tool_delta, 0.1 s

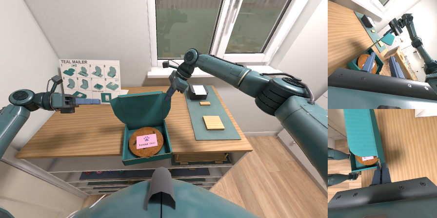R 14 354 462, -50 86 -10, -18 1 98, 2. L -273 308 372, 93 25 28, 37 -62 -69, 40. Base. Camera 1420, 0 68 73, 100 0 0

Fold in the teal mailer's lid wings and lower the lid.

R500500500500500500498 L507500494504484512500 B500500500
